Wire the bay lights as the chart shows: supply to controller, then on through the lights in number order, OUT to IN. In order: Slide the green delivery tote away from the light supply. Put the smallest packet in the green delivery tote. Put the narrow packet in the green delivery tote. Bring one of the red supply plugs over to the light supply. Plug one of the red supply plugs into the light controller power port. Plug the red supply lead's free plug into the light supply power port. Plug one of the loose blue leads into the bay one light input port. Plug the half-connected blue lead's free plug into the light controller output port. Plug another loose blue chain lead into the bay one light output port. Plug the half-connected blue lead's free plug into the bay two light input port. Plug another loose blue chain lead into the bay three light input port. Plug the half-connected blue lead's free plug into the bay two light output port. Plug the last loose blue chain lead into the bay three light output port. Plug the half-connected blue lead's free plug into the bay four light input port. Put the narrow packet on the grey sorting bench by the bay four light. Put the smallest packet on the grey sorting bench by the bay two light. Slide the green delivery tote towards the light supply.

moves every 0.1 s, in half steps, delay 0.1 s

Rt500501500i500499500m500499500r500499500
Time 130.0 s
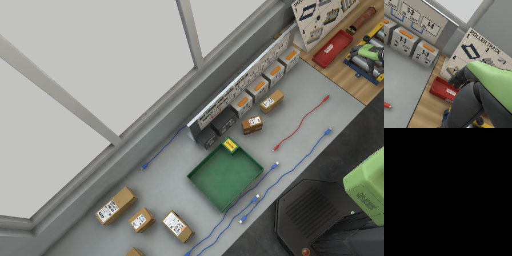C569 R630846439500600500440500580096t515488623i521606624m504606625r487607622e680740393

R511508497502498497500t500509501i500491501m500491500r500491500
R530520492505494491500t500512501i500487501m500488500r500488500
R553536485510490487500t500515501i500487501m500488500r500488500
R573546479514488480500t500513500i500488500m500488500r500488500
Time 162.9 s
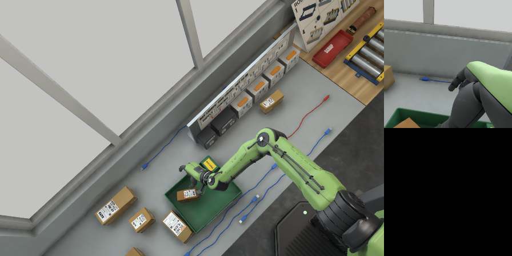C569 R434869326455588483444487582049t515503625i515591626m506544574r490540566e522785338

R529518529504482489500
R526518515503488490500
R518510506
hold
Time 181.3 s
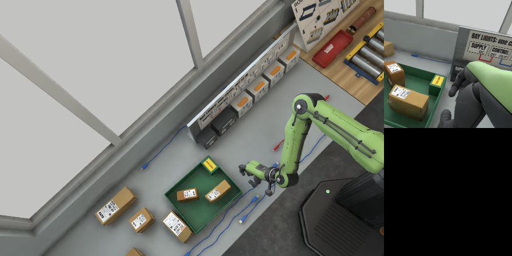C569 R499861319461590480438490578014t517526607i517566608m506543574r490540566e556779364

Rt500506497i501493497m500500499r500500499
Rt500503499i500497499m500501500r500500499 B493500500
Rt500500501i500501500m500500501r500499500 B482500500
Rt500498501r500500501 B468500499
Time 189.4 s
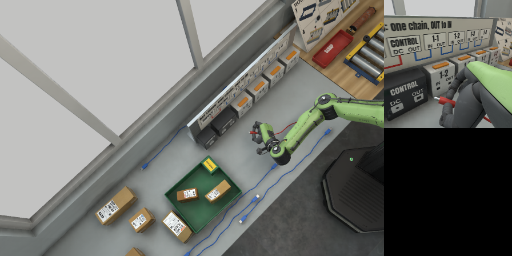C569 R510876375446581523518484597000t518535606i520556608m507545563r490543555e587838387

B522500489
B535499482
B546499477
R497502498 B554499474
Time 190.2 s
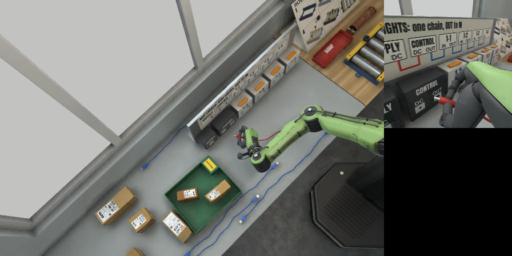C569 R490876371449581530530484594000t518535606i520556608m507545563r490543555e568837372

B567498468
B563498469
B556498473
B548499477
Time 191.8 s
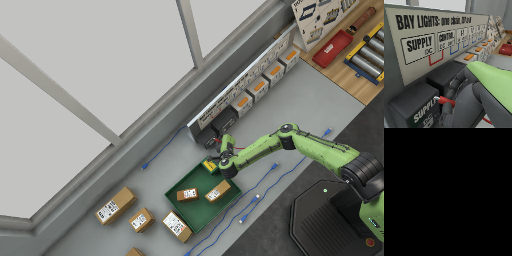C569 R469881368459584536551488585000t519535606i520556608m507545563r490543555e544840354

R487542495481532489500
R487542495481532489500
R489542496481530489500
R490542494481526489500
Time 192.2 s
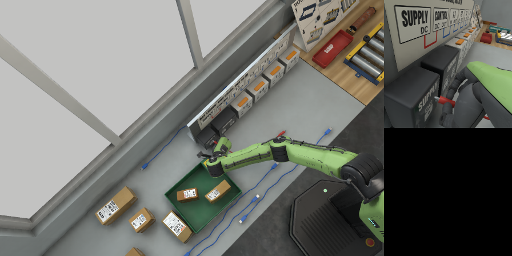C569 R467890367474591531568494573000t519535606i520556608m507545563r490543555e535840341

R490538497482520491500
R492532498486512496500
R493524503491506499500
R495518504495502501500
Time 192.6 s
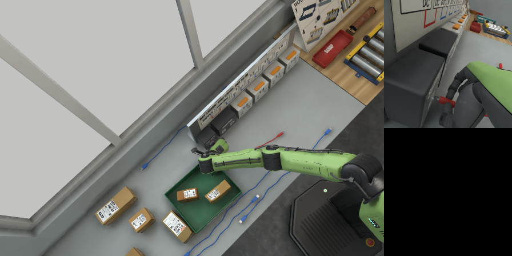C569 R466897366481595524575499566000t519535606i520556608m507545563r490543555e527836333

hold
R497502501
hold
R500500500
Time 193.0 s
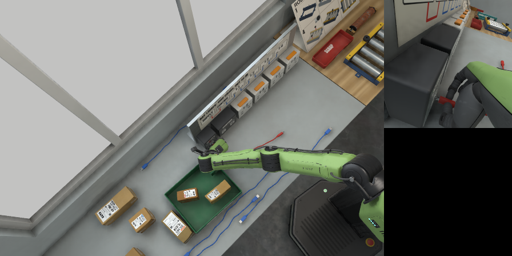C569 R465898367480595523575500566000t519535606i520556608m507545563r490543555e527836333

hold
hold
R497498501500498500500
R497496501500496500500
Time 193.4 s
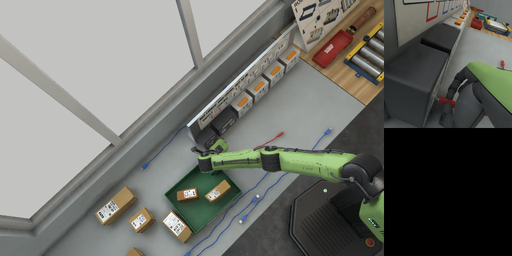C569 R465898367480595523575500566000t518535606i520556608m507545563r490543555e527836333

R496496502
R495498504
R494498506499500502500
R494498506
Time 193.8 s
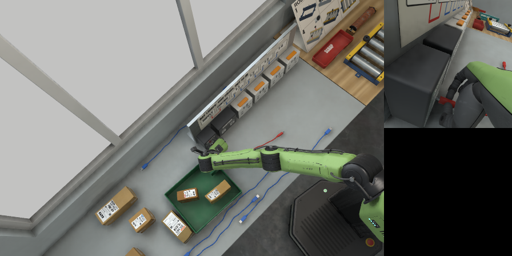C569 R465898367479595522574500567000t518535606i520556608m507545563r490543555e527835333

R494498506499500502500
R493500508
R492500509499500502500
R492498509499500502500
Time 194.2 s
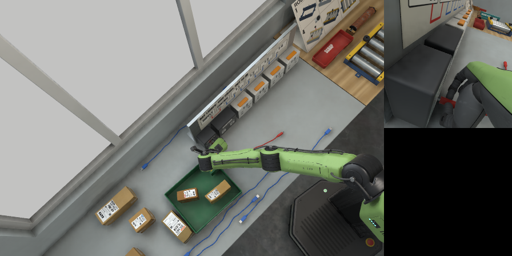C569 R464898368478595522574501567000t517535606i520556608m507545563r490543555e526835333

R493498508499500502500
hold
hold
Rt504508496
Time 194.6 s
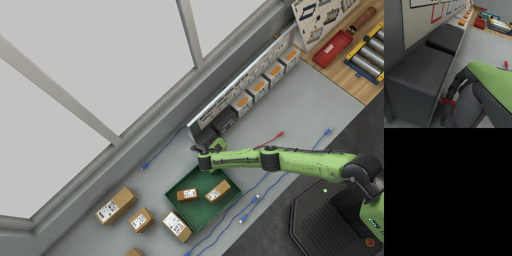C569 R464898368478595522574502567000t517535605i520556608m507545563r490543555e526834333

hold
R499498502500500500500
R505498496501500498500
R507500492
R507500492501500498500
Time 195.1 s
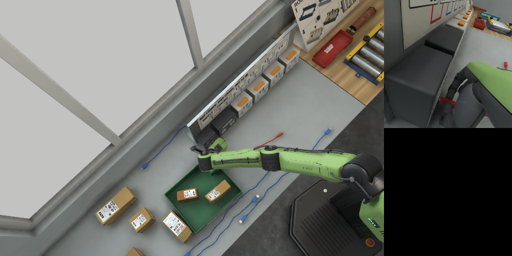C569 R464898368479595522574501567001t519535606i520556608m507545563r490543555e527835333

R507498492
hold
hold
hold
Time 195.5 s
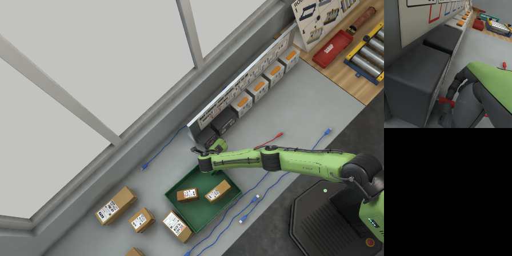C569 R465898367479595523574500567001t520535606i520556608m507545563r490543555e527836333

hold
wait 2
R503498499
R501500503
R498498503
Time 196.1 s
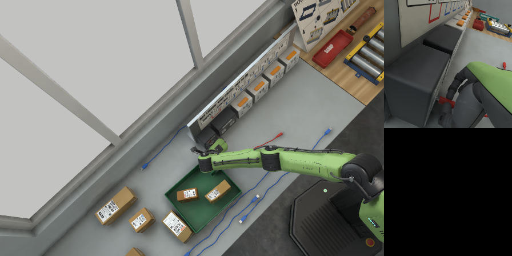C569 R465898367480595523574500567001t520535606i520556608m507545563r490543555e527836333

R497498505499502502500
R496498507
R493500508499500502500
R493500508
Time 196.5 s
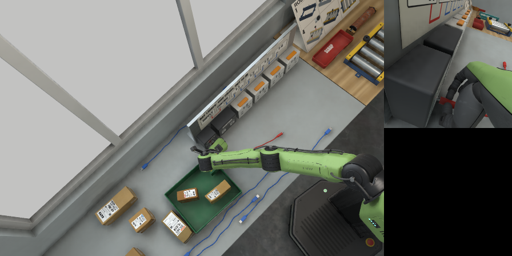C569 R464898368479595522574501567001t518535606i520556608m507545563r490543555e526835333

R494498506499500502500
R496498507
hold
hold
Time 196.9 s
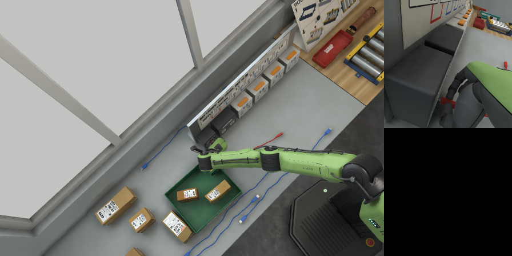C569 R464898368479595522574501567001t518535606i520556608m507545563r490543555e526835333

hold
R500498500501500498500
R505498496
R509500493502500497500
R510500492
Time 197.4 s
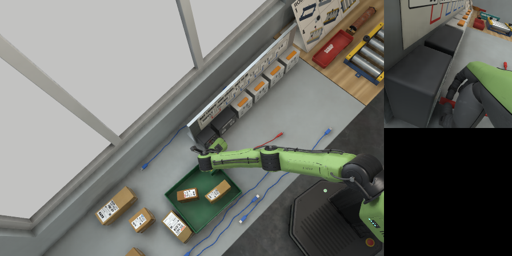C569 R464898368479595523574500567001t519535606i520556608m507545563r490543555e527836333

R510500492
hold
R502498497
hold
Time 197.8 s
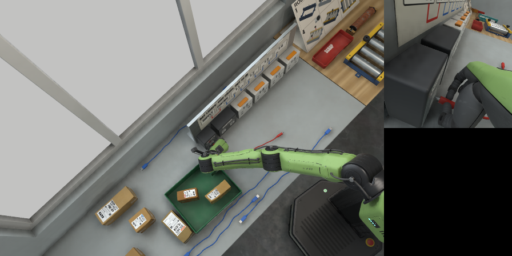C569 R466898366480595523574499567001t520535606i520556608m507545563r490543555e527836333

R498500499
R495498501497496498500
R491494504494492494500
R492494505
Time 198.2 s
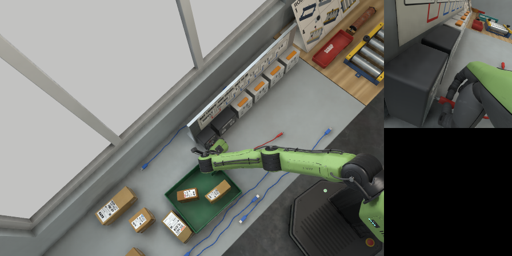C569 R465898366481596521573499568001t520535606i520556608m507545563r490543555e526835333

R494498506497498498500
R494498506
R492498505499500502500
R493498508
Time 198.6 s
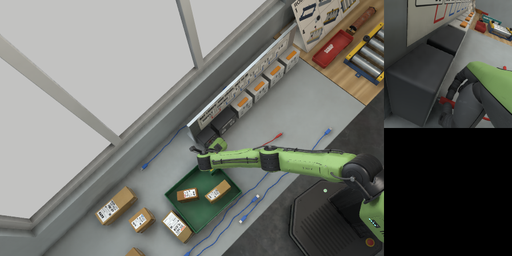C569 R464897367482597519572500570001t519535606i520556608m507545563r490543555e525834333

R493498508
R490498508499500502500
R490500508
R491500507499498502500
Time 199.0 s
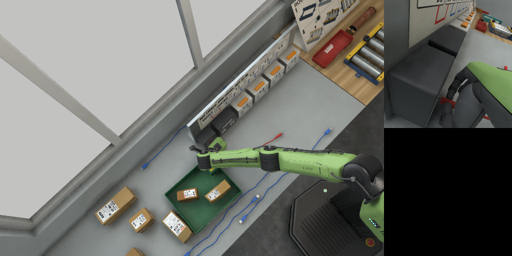C569 R464897368481597518572501569001t519535606i520556608m507545563r490543555e525833332

hold
hold
hold
R498498499502500501500
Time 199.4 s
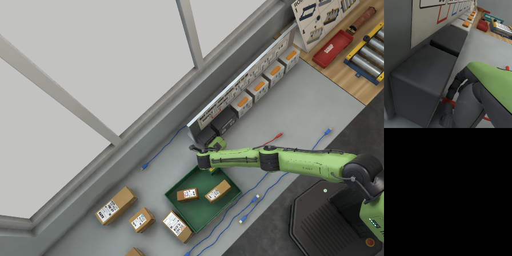C569 R463898368481597518571501570000t518535605i520556608m507545563r490543555e525833333

R503498495503500499500
R507498492502500497500
R508498491502500497500
R508498491
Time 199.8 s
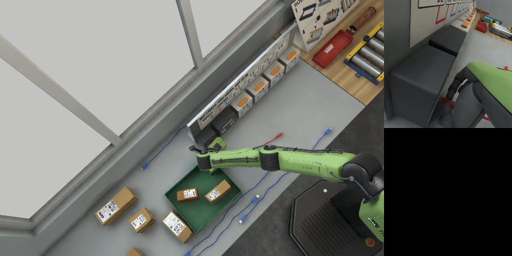C569 R464897368482596519572499570001t520535606i520556608m507545563r490543555e526834333

R505498491
Rt500507497i500492495
Rt500504499i500495497
R501500503t500503499i500496498
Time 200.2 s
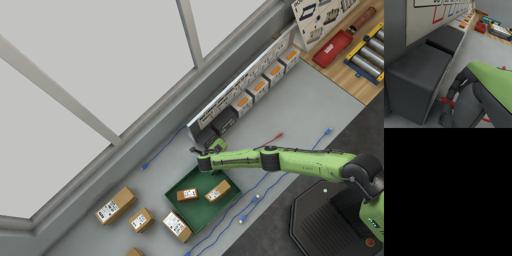C569 R464897366482596520572499570001t519535606i519556608m507545563r490543555e526835333

Rr500500501
hold
hold
R500500500t500505498i501495497
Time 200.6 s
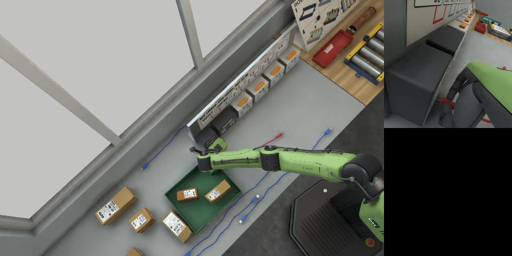C569 R465897367482596520572499570001t519535606i519556608m507545563r490543556e526835333

hold
Ri501494497
R499500502502496501500
R500502504503494502500
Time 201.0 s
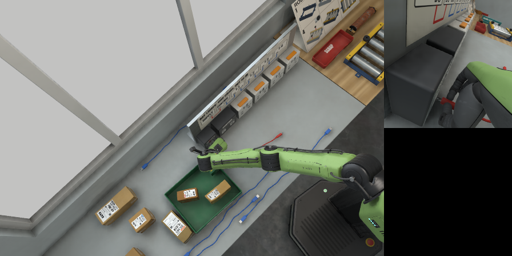C569 R464897367482596520571499570001t519535606i519556608m507545563r490543556e526835333

R501504505505492503500r500500499
R500504504505492503500
R499502506
R497500505
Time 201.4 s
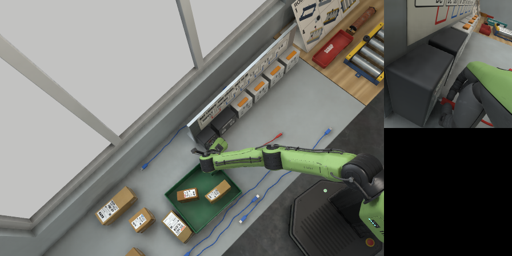C569 R464898368479595522567498574001t519535606i519556608m507545563r490543555e529837335

R496500507499500502500t500506498
R494502506t501507497i502493496
R494500506t501508496i501492495
R494500506t502509496i501491495
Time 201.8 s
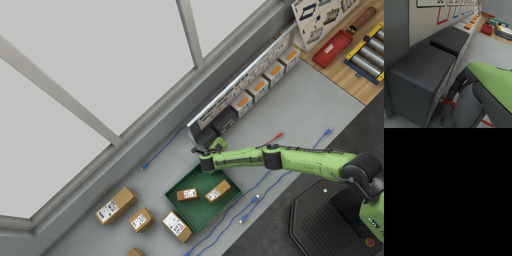C569 R464898368478595521567499574001t517535606i519556608m507545563r490543555e529837335

R493500508499500502500i502490494
R492500509
hold
hold
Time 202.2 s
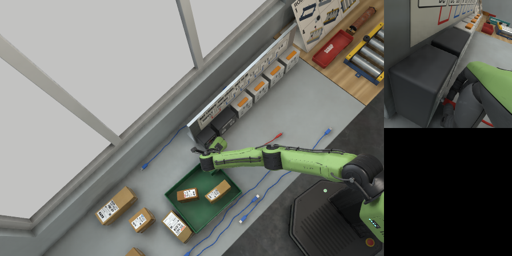C569 R463898369478595521567499574000t516535606i519556608m507545563r490543555e528837335

hold
hold
R499498502
R504498498501500498500
R506500494
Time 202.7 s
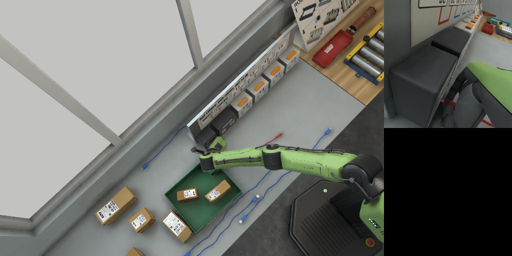C569 R463898369478595521567499574000t516535606i519556608m507545563r490543555e529837335

R509500493
R509500493501502498500e501504498
hold
R499502497t502508496i502492495
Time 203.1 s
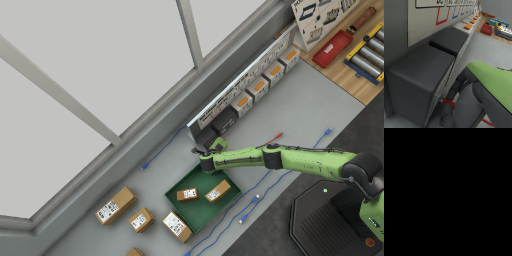C569 R465898368479595522568498574001t518535606i519555608m507545563r490543555e530838335

hold
hold
hold
hold
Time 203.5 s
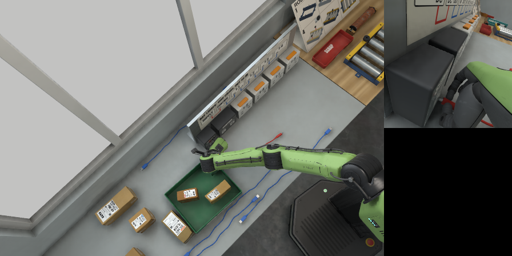C569 R464898368479595522568498574000t518535606i520555608m507545563r490543555e529838335

R501500498
R506500494501500498500
R512500488502500497500
R514498485504500498500
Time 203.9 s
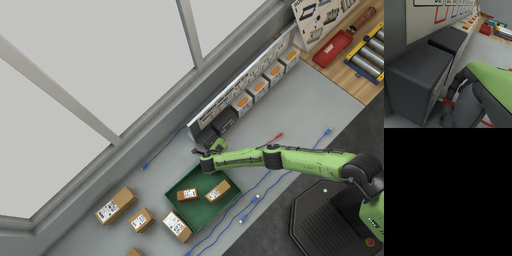C569 R465898367480595522568497574000t518535606i520555608m507545563r490543555e530838335

R513500487504500500500
R510500492
hold
hold
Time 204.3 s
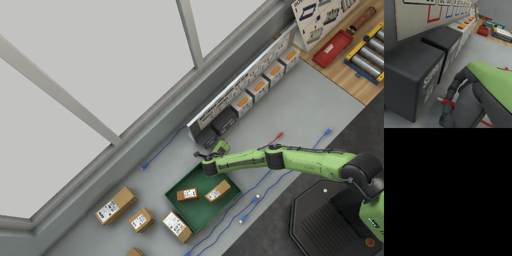C569 R467898365480595525568495574000t518535606i520555608m507545563r490543555e532840336

hold
hold
hold
R505492499503498502500
R514486497510496503500
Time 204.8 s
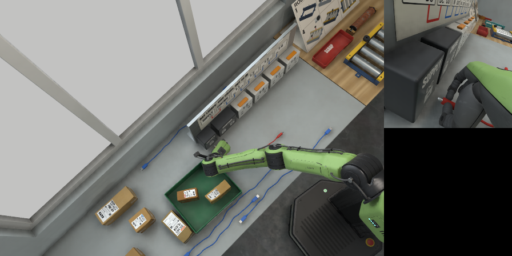C569 R468898365479595525567495574000t518535606i520555608m507545563r490543555e533841337

R528490491511494504500
R538500488511494504500
R534512486508494502500
R526518488503496502500t502509496i500491494
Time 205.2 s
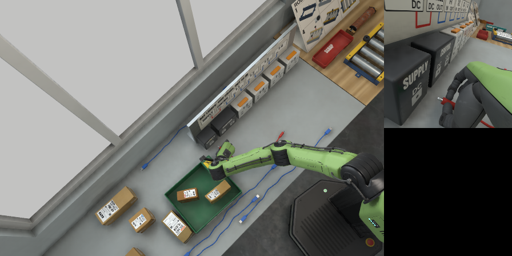C569 R474897363475592531564491576000t518535606i520555608m507545563r490543555e540845342

R512514491
hold
R500500500
hold
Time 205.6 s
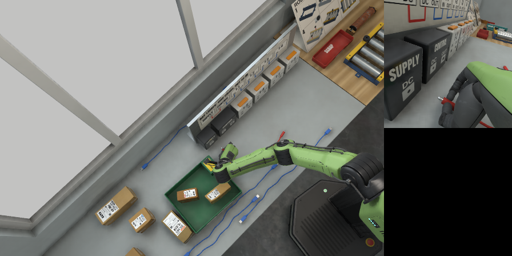C569 R475899362475592531564491577000t519535606i519555608m507545563r490543555e542847342

R500502500
R500508500498502499500
R500516500498506499500
R500520500497508501500
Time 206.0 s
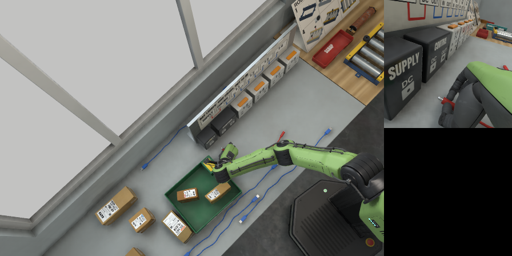C569 R475901362476592531565492575000t519535606i519555608m507545563r490543555e541847341

R500520500497506501500
R500520500498504499500
R500516500498502499500t500506498i501494496
R500510500498500499500t500504499i501496498
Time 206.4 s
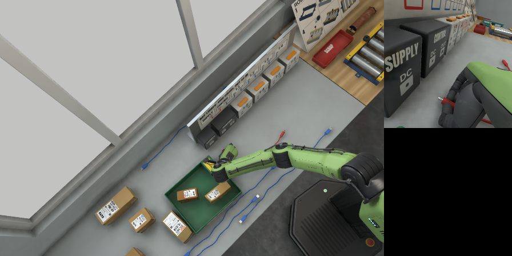C569 R475904362477593530568493573001t519535606i519555608m507545563r490543555e540847339

Ri501495497
Rt500505498i501494497
Rt500507497i501493496
Rt500505498i501494497
